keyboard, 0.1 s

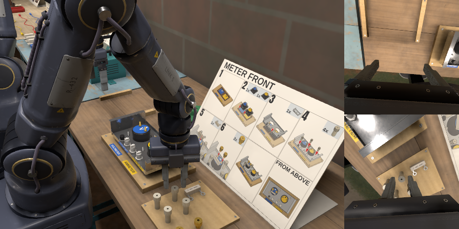R 5 528 607, 1 100 -1, 100 0 9, 31. L -257 444 1032, 0 100 0, 53 0 -85, 110. Base. Camera 595, 0 49 87, 100 0 0

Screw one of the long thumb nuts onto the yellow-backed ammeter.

R> f3
